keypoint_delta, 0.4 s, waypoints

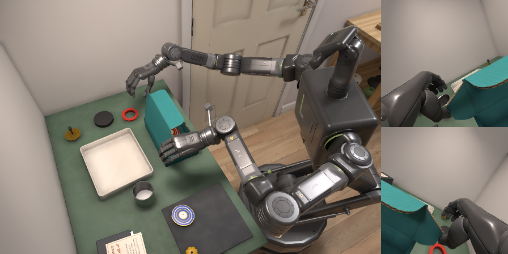R -196 847 842, -31 85 -43, -76 -49 -42, 42, tips 10 19 124, 21 76 125, 4 76 125, -13 76 121, -28 78 109. L -58 845 559, -54 84 2, 79 50 36, 42, tips 10 -19 124, 21 -76 125, 4 -76 125, -13 -77 121, -28 -78 109. Base. Camera 1817, 2 78 62, 100 -2 0

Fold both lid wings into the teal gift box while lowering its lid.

R532511502508497486504489481t509499501i500500500m500500500r500500500l500500500 L521511526495497511489489511t509501501i500500499m500500500r500500500l500499500 B500500500
